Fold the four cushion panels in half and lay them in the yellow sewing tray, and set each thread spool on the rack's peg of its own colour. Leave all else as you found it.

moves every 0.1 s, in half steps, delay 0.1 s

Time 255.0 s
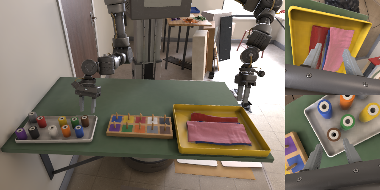C534 R437647431491593464403500526048e475606513 L625633436492590456495456410050e662540511

R493500491500526500500
R491502489500532500500
R491502489502536500500e452500476
R491502489502538500500e455496468
R490500487500538500500e483492458
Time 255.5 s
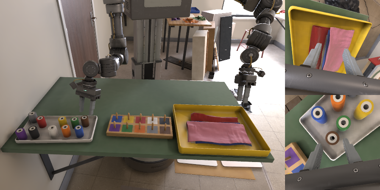C534 R435647429483593467412500547048e469606509 L625633436492590456495456410050e662540511

R490498485498538500500e560482437
R493502487500538500500e597472429
R499504492502536500500e584470438
R499502494502530500500e548476455
R495500495502522500500
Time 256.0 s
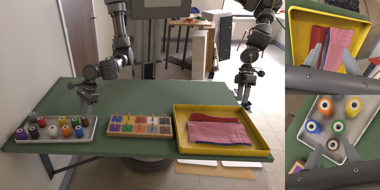C534 R433647426473593474432500573048e479601496 L625634436492590456495456410050e662540511

R494500497500512500500
hold
hold
R502500500 L502500500
hold
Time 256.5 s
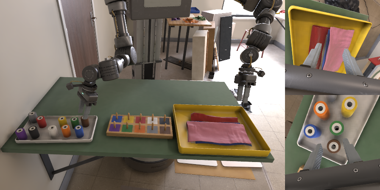C534 R432648425470593477440500580048e482599492 L625633436492590456495456410050e662540511

R500504502e508498499
R500512502e516498502
R500520502e515500508
R500526502500500502500e508502513
R500528502e502504516
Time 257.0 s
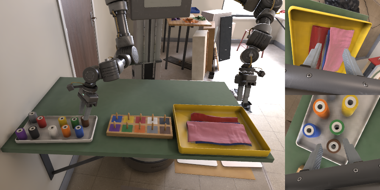C534 R433650426471593477439500580048e484599493 L625633436492590456495456410050e662540511

R502530500
R500528500
R500524500
R500516500
hold
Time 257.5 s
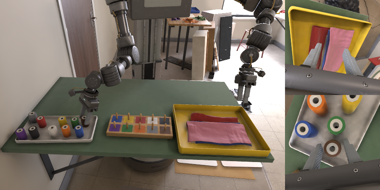C534 R432656426470593478440499580048e485600496 L625633436492590456495456410050e662540511

hold
hold
hold
R500500500500500500497
hold
hold
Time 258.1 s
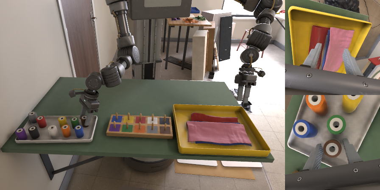C534 R433658426470593477439500580045e485600496 L625633436492590456495456410050e662540511

R500500500500500500497
hold
R500500500500500500497
hold
R500500500500500500497
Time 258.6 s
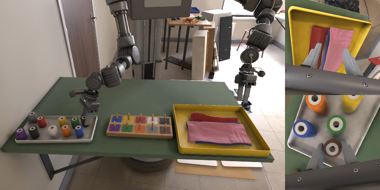C534 R433658426470593477440499580039e485600496 L625633436492590456495456410050e662540511

hold
R500500502500500500497
hold
hold
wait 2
R498498500e483506506
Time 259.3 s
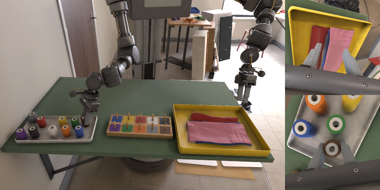C534 R433658426470593477440500580035e485600497 L625633436492590456495456410050e662540511

Re455516519
R498500500e434520528
Re426520531
Re422516529
Re422512527
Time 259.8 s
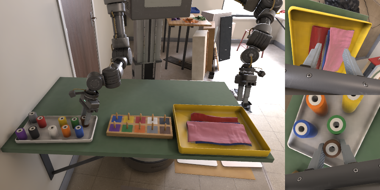C534 R432658426469592478440499580035e474604501 L625633436492590456495456410050e662540511

Re424506525
Re427502523
Re433500522
Re439498521
Re447496522
